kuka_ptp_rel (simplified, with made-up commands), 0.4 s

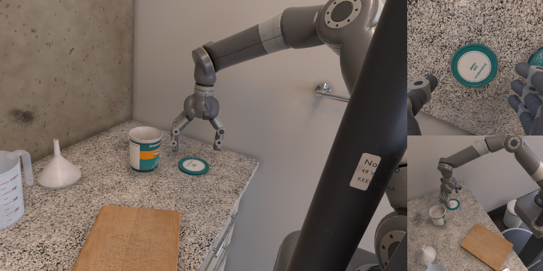R joints -35 42 30 79 -43 75 -73, 434 521 94, 0 1 -100, -50 87 1, 118, tips 0 -72 176, 30 70 178, 0 69 179, -30 69 178. Torso joints 771. Camera -310 212 494, 85 33 -41, 41 -90 13

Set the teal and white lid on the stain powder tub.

PTP_REL {A1 -0.03, A2 0.72, A3 -0.15, A4 0.50, A5 0.05, A6 -1.37, A7 0.73}
GRIP(118.4)
